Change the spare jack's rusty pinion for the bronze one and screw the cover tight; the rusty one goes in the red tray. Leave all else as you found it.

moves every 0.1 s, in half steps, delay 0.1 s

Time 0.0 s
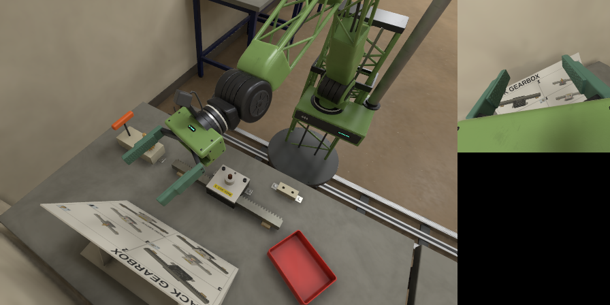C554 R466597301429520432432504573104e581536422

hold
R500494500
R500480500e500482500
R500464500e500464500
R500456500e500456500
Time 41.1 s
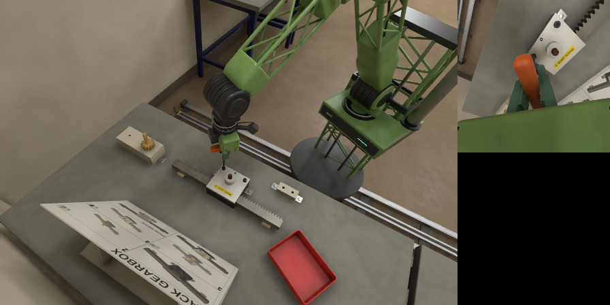C554 R503664361501600500547499412017e584536413

R500500500500420502500
R500500500500420500500
R500500500500422500500
R500500500500422500500
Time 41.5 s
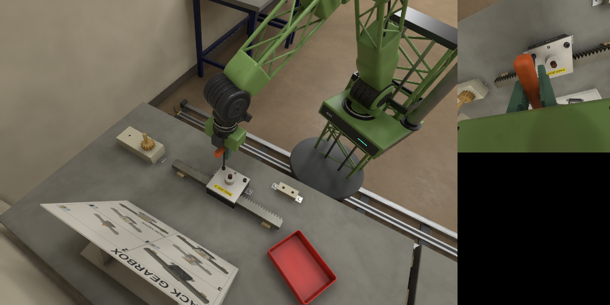C554 R503664361500600500585500448017e584536413

R500500500500420500500
R500500500500420500500
R500500500500420500500
R500500500500420500500
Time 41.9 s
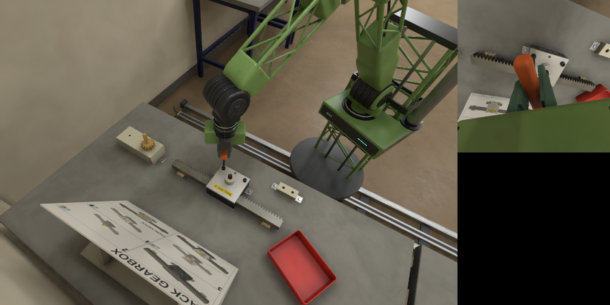C554 R503664361500600500599499514017e584536413

R500500500500420500500
R500500500500420500500
R500500500500420500500
R500500500500420500500
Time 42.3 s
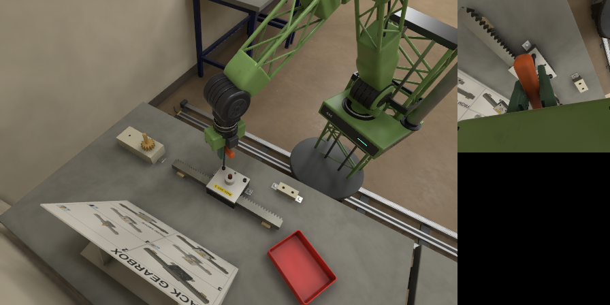C554 R503664361500600501573499568017e584536413

R500500500500420500500
R500500500500420500500
R500500500498422500500
R500500500498422500500
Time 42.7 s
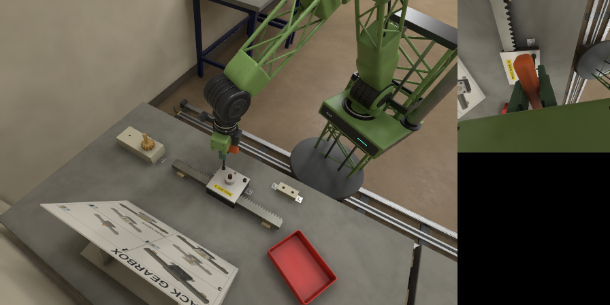C554 R503664361500600500520500598017e584536413

R498500500500424500500
R498500500500436500500
R500498500500458502500
R500490500500486502500
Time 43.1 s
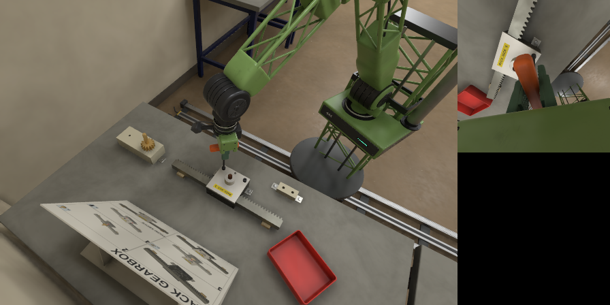C554 R503664361500600500469500595017e584536413

R500484500500514500500
R498488500498546500500
R500496500500568500500
R500500500500576500500
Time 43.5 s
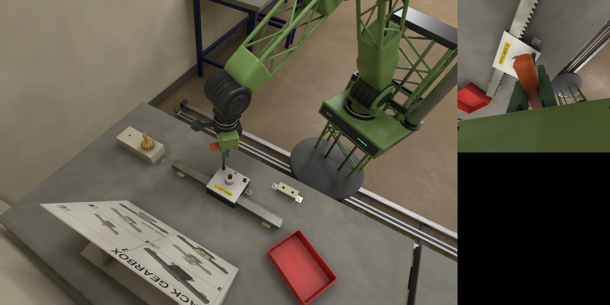C554 R503662361500600500489500599017e585535413

R500500500500578500500
R500500500500578500500
R500500500500578500500
R500500500500578500500
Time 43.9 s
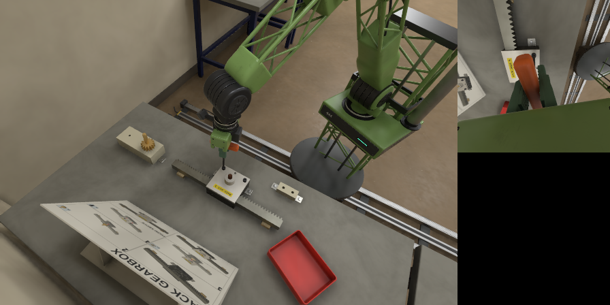C554 R503662361500600500540500592017e585535413

R500500500500578500500
R500500500500580500500
R500500500500580500500
R500500500500578500500
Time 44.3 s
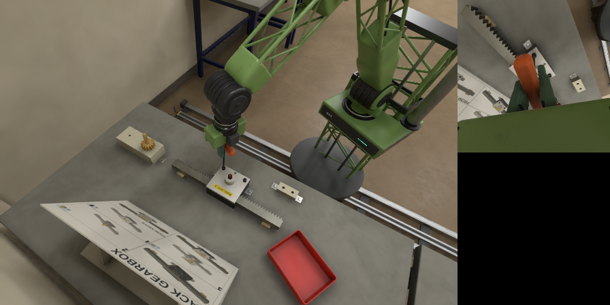C554 R503662361500600500589500546017e585535413

R500500500500580498500
R500498500500582498500
R500500500500582500500
R502500500500580500500
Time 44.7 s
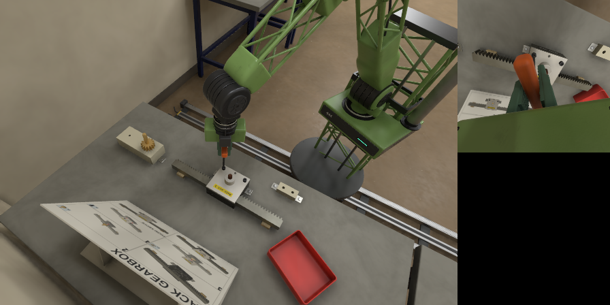C554 R503662361500600500599500486017e585535413

R500500500500580500500
R500500500500582500500
R500500500500582500500
R500498500500582500500
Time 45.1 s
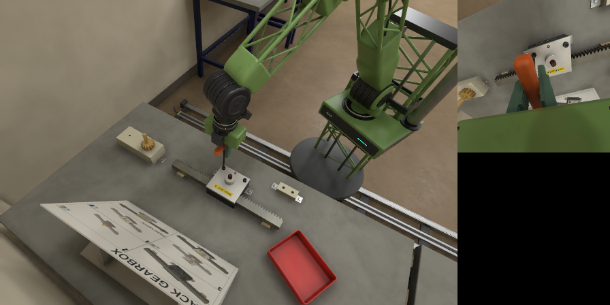C554 R503662361500600500572500431017e585535413

R500500500500582500500
R500500500500582500500
R500500500500580500500
R500500500500578500500
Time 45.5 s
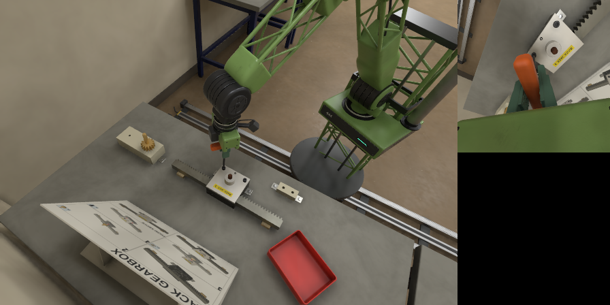C554 R503662361500600500517500402017e585535413

R500500500500578500500
R500498500500580500500
R500500500500580500500
R500500500500578500500
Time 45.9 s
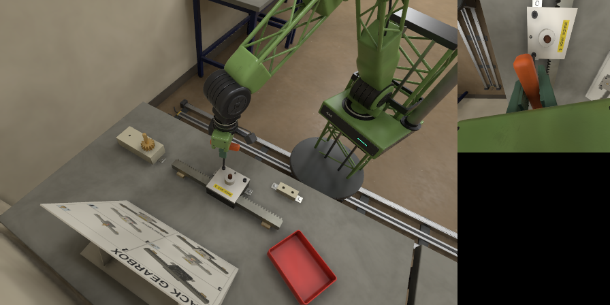C554 R503662361500600500458500409017e585535413

R500500500500578500500
R500498500500578500500
R500500500500578500500
R500500500500578500500
